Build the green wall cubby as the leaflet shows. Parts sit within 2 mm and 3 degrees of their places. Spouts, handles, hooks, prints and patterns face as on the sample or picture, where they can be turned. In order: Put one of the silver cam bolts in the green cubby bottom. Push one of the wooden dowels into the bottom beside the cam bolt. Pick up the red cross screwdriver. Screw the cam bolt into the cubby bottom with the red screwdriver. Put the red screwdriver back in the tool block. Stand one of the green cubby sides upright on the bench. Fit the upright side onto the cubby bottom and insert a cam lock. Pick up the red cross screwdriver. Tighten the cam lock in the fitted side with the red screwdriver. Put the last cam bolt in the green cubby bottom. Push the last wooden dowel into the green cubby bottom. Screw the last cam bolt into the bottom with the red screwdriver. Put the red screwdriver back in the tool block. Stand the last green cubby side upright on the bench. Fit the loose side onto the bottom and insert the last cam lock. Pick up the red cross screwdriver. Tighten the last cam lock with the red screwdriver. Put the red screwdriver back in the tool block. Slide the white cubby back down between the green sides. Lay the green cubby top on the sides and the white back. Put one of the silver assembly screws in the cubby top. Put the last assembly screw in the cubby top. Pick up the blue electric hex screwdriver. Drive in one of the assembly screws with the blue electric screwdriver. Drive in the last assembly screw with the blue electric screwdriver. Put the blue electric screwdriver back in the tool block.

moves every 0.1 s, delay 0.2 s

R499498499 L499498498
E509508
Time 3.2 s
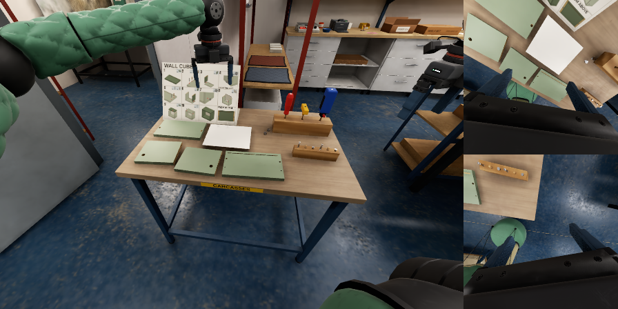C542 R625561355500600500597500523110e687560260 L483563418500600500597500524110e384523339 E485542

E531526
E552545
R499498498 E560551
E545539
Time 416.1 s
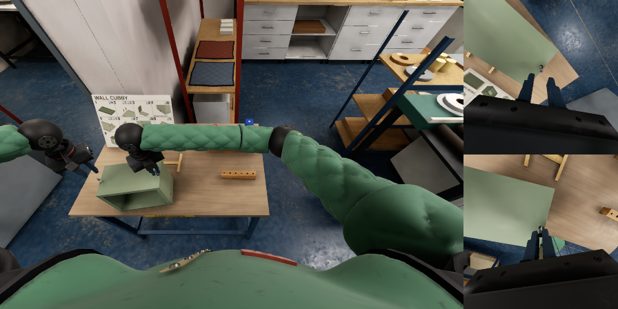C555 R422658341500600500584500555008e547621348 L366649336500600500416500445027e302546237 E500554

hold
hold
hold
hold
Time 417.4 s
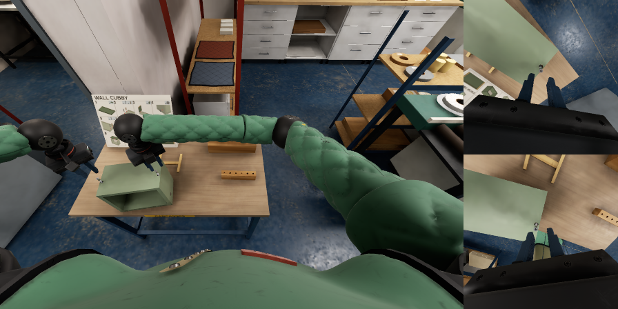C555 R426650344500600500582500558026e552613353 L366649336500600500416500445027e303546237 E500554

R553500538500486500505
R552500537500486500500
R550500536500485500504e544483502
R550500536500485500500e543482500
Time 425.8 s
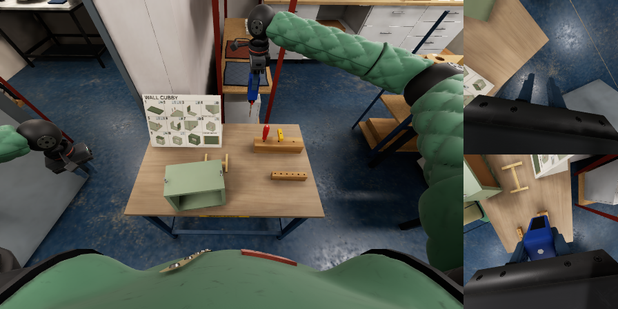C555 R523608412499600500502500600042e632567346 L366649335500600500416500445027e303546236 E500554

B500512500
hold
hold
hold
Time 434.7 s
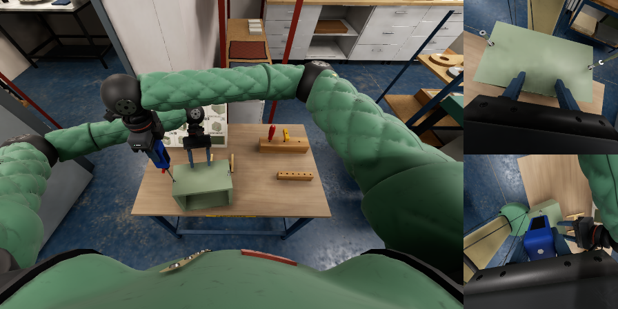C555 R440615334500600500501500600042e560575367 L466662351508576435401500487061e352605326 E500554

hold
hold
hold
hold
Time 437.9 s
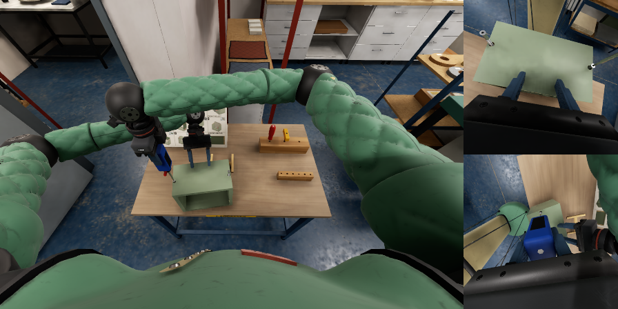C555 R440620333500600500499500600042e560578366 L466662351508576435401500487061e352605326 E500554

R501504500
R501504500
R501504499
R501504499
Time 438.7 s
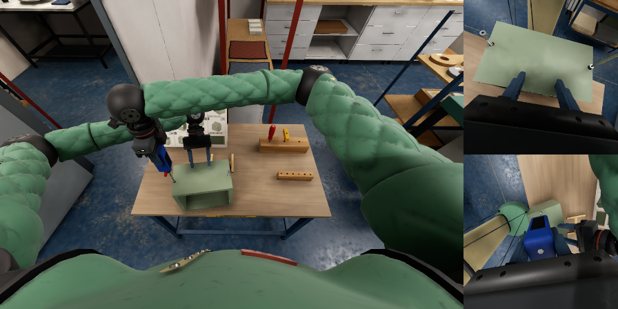C555 R440621333500600500499500600042e560578366 L466662351508576435401500487061e352605326 E500554

R501504500
R501504500
R501504499
R501504499
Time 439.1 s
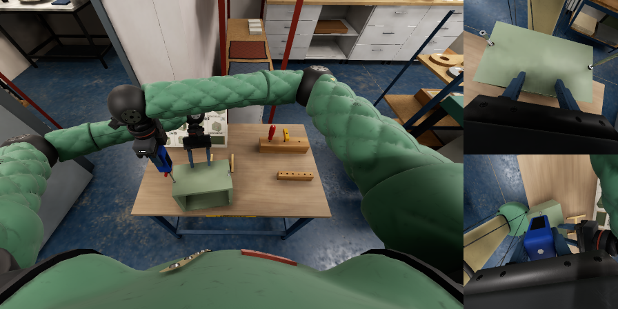C555 R440621334500600500499500600042e560578366 L466662351508576435401500487061e352605326 E500554

R501504499
R501504500
R501504500
R501504499
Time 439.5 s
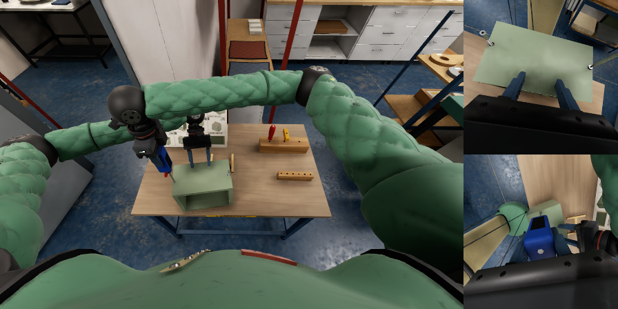C555 R440622333500600500498500600042e560579366 L466662351508576435401500487061e352605326 E500554

R501504499
R501505499
hold
hold
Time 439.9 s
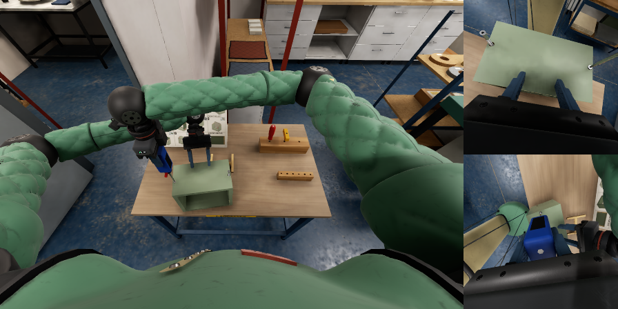C555 R440622333500600501498499600042e560579366 L466662351508576435401500487061e352605326 E500554

R502505500
hold
R501505500
R501505499
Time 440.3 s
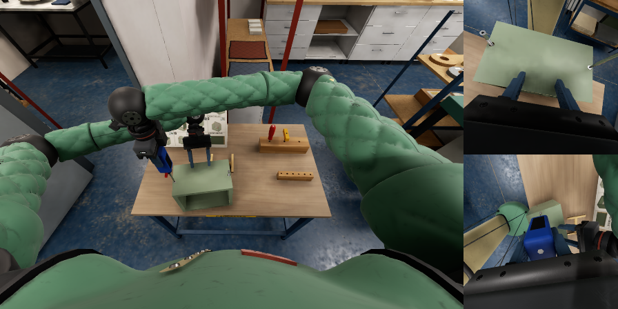C555 R440623334500600500498500600042e561579366 L466662351508576435401500487061e352605326 E500554

R501506499
hold
R501507500
hold
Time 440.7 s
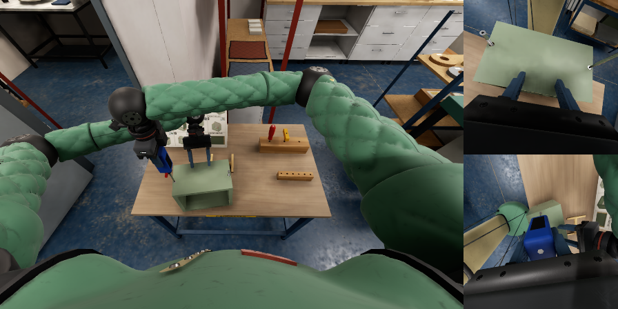C555 R440623334500600501498499600042e560579366 L466662351508576435401500487061e352605326 E500554

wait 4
R501505499500504500500
R501501499500503500500
R501495499500502500500
R503487499500500500500
R513477501500499500500
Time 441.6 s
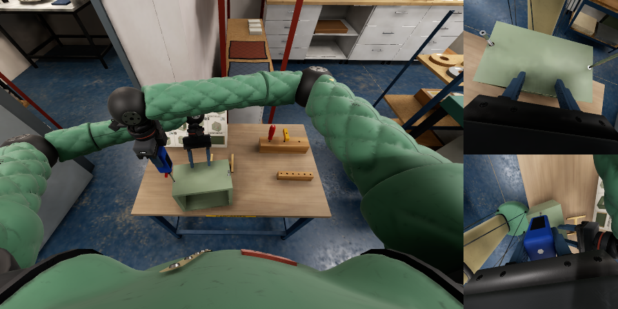C555 R440622334500600500497500600042e560579366 L466662351508576435401500487061e352605326 E500554

R527474503
R545481505
R560486508
R566489509
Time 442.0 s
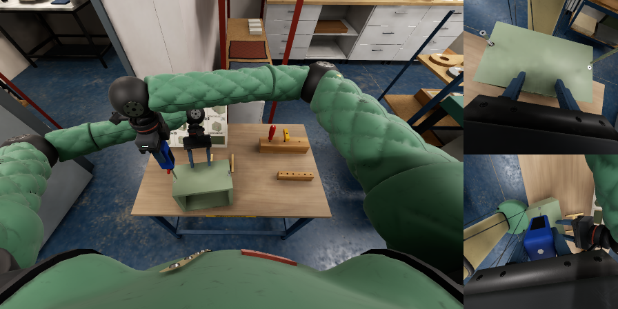C555 R446616334500600500496500600042e566575366 L466662350508576435401500487061e353605326 E500554

R564490509500501500500
R561491509
R559491508e565491481
R549492506 Le503502501
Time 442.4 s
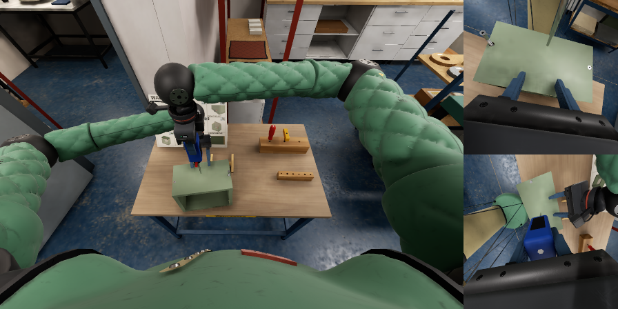C555 R471611337500600501497499600042e593573362 L466662350508576435401500488061e352604326 E500554

R536494505
R523496503499501500500
R511498501
R504498500
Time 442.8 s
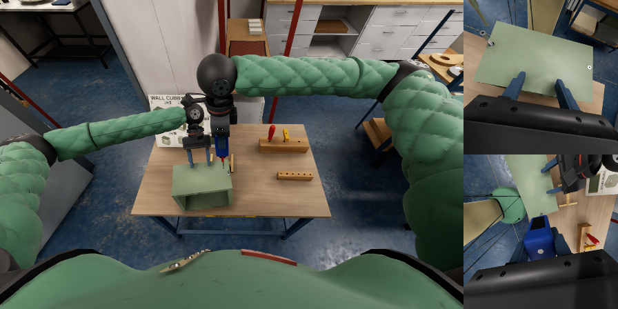C555 R493608341500600500497500600042e617569353 L465663350508576435401500488061e351604326 E500554

R501498500
hold
hold
hold
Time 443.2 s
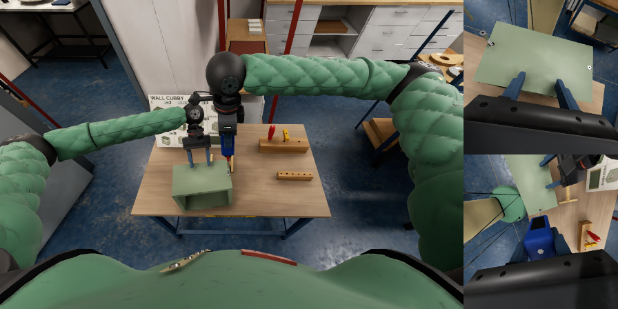C555 R495608341500600500498500600042e618569353 L465663350508576435401500487061e351604326 E500554

hold
hold
R501499499
hold
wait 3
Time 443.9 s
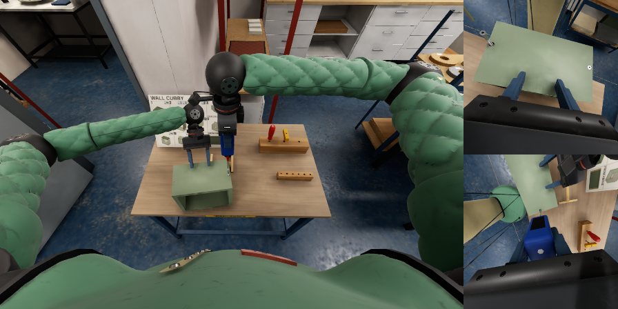C555 R495608341500600500498500600042e618569353 L465663350508576435401500487061e351604326 E500554

R502502499
R502505498
R502506497
R501506498501500500500
R501505499
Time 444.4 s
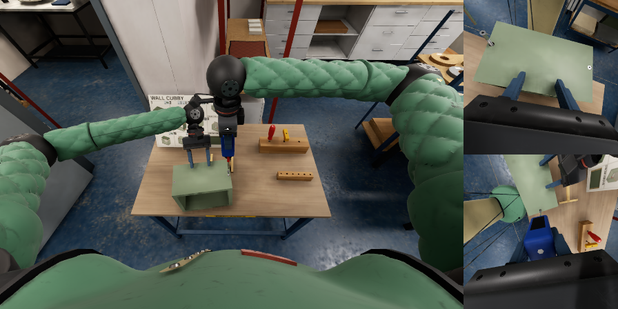C555 R495611341500600500498500600042e619571352 L465663350508576435401500487061e351604326 E500554

R501504499
R501503499
R500502499
R500501499
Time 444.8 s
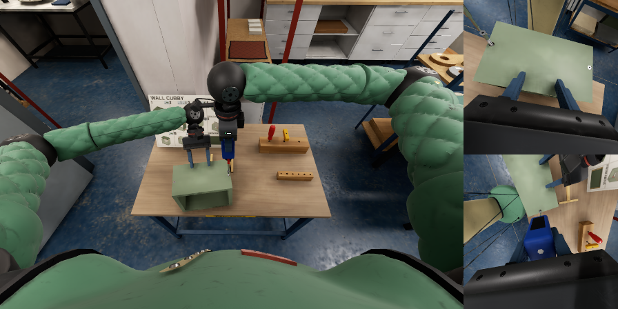C555 R495613341500600500498500600042e619572352 L465663350508576435401500487061e351604326 E500554

R501501499
hold
R501500499
hold
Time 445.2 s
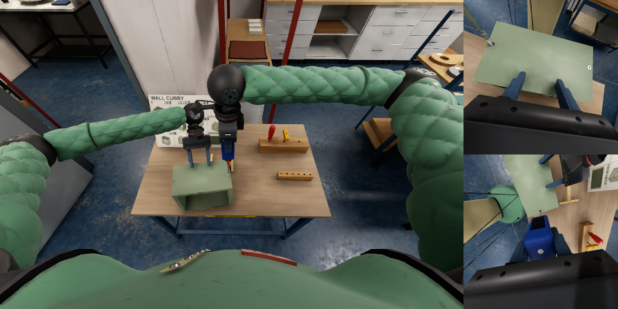C555 R495614341500600500498500600042e619573352 L465663350508576435401500487061e351604326 E500554

R501501499
hold
R501502499
R501502500
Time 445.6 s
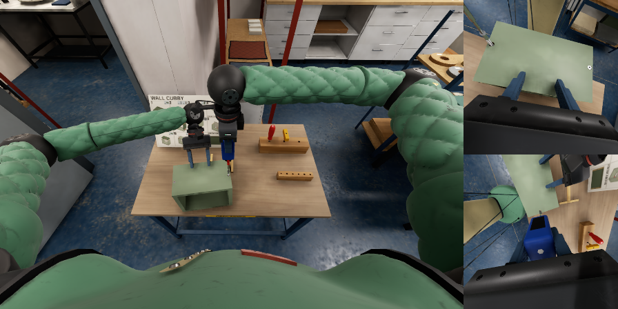C555 R495615341500600500498500600042e619573352 L465663351508576435401500487061e351604326 E500554

R501503499
R501504499
R501506499
R501507499
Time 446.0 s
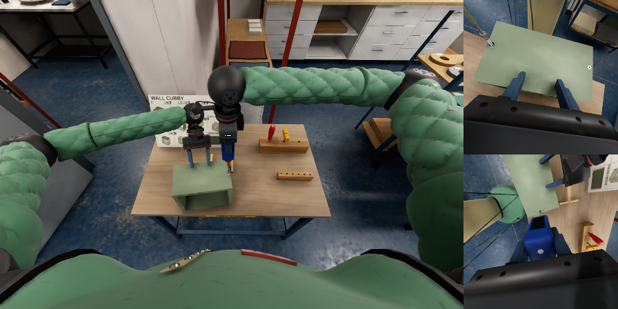C555 R495615341500600501497499600042e619574352 L465663351508576435401500487061e351604326 E500554

hold
R501507500
R501507500
hold
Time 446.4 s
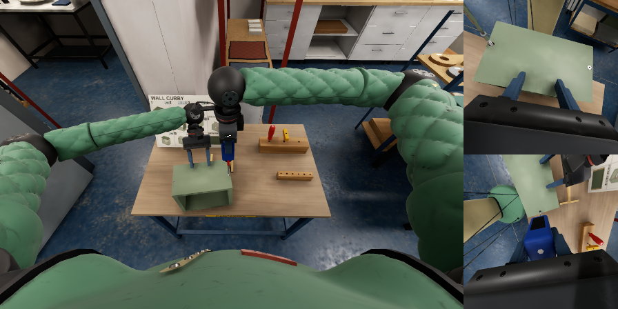C555 R495615341500600500497500600042e619574352 L465663351508576435401500487061e351604327 E500554

R501507499
hold
hold
hold
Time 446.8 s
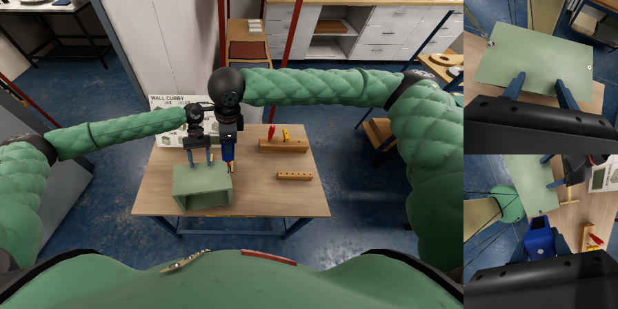C555 R495616341500600500497500600042e619574352 L465663351508576435401500487061e351604327 E500554

hold
hold
R501505500
R501507499
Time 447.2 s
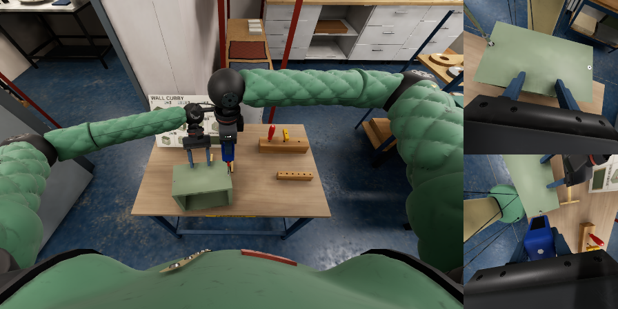C555 R495617341500600500496500600042e619575352 L465663351508576435401500487061e351604326 E500554

R501507499
hold
R501507500
hold
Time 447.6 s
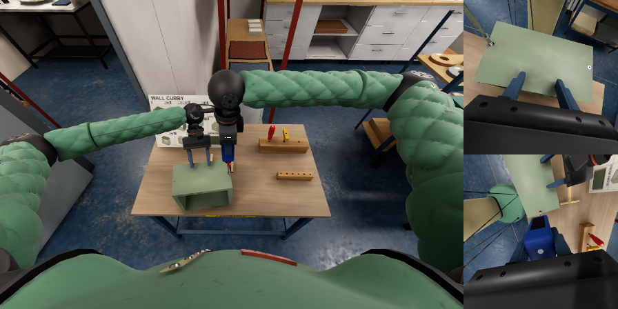C555 R495617341500600500496500600042e619575352 L465663351508576435401500487061e351604327 E500554

hold
R501506499
R501506499
R501506499
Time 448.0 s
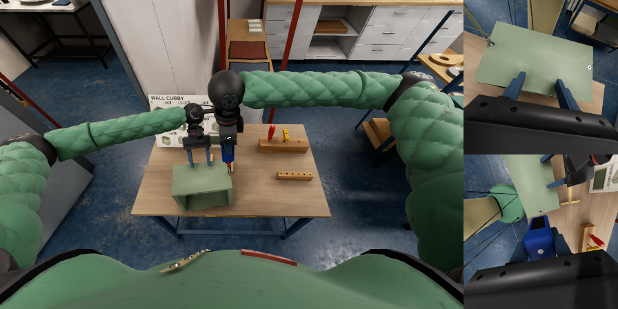C555 R495618341500600500496500600042e619575352 L465663351508576435401500487061e351604327 E500554

R502506500
R502506500
hold
R501506499
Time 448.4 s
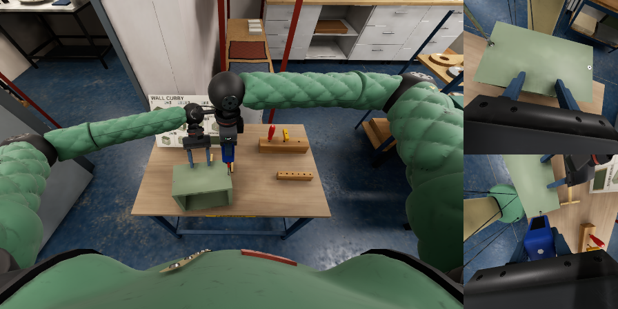C555 R495618341500600500496500600042e619576351 L465663351508576435401500487061e351604327 E500554

hold
hold
R501505500
R501505500
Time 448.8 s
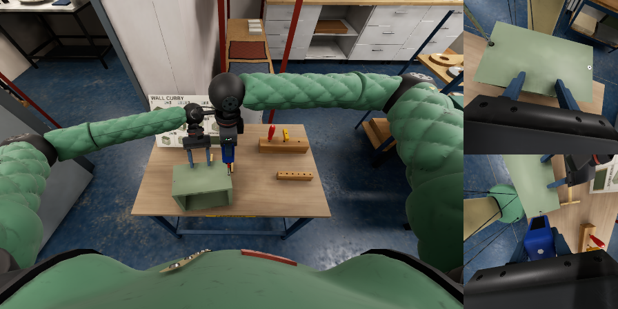C555 R495619341500600500495500600042e619576351 L465663351508576435401500487061e351604327 E500554

R501505499
R501505499
R501505499
R501505500
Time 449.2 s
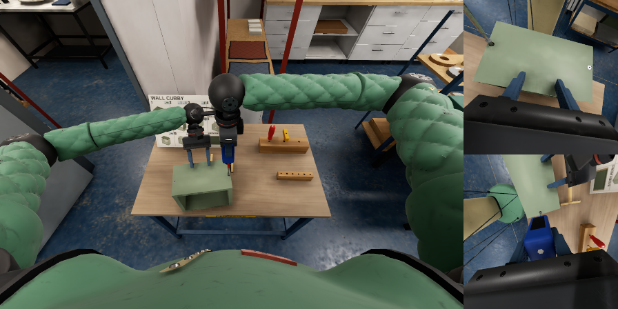C555 R495620341500600500495500600042e619576351 L465663351508576435401500487061e351604326 E500554

R501505500
hold
R501505499
hold
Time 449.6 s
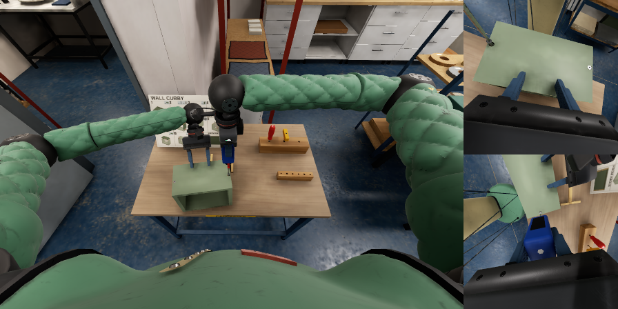C555 R495620341500600500495500600042e619577351 L465663351508576435401500487061e351604326 E500554

R501505499
hold
R502505500
hold
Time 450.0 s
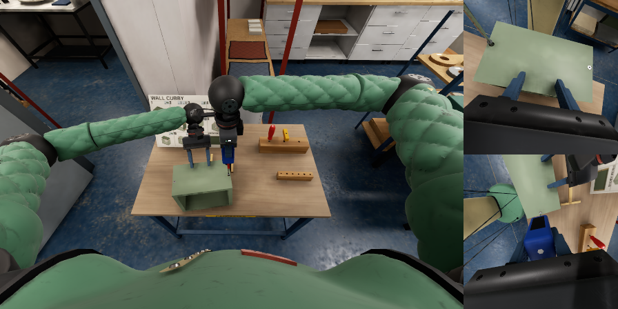C555 R495621341500600500495500600042e619577351 L465663351508576435401500487061e351604326 E500554

R501505499
R501505499
hold
R501505500
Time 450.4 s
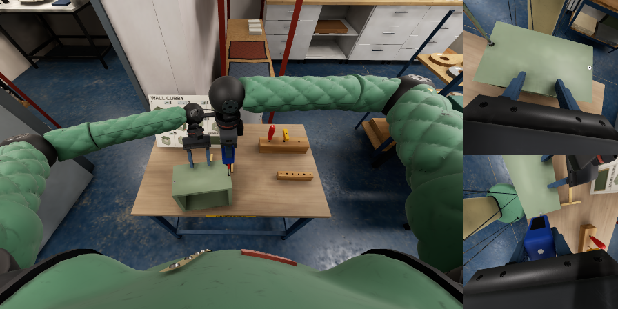C555 R495621341500600500495500600042e620577351 L465663351508576435401500487061e351604326 E500554

hold
R501505499
hold
R501505499
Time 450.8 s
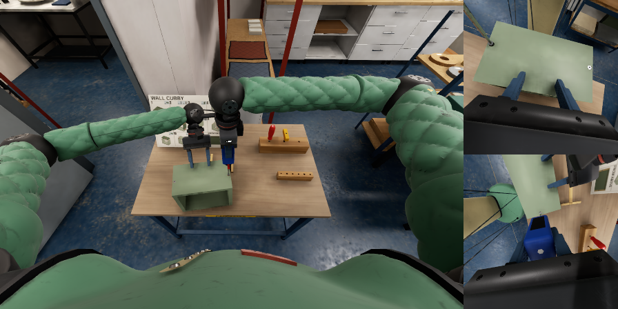C555 R495622341500600500494500600042e620577351 L465663351508576435401500487061e351604326 E500554

hold
R501505500
hold
R502505500
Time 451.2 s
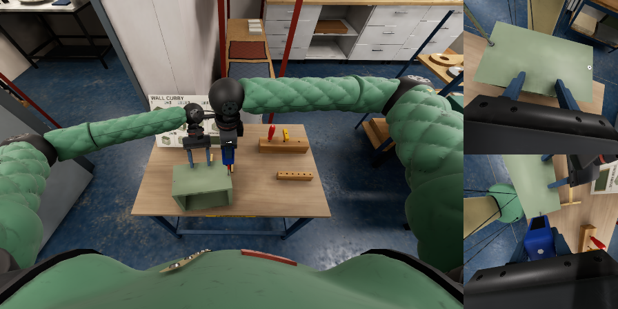C555 R495622341500600500494500600042e620578351 L465663351508576435401500487061e351604326 E500554

R502505499
R501505499
hold
R501505500
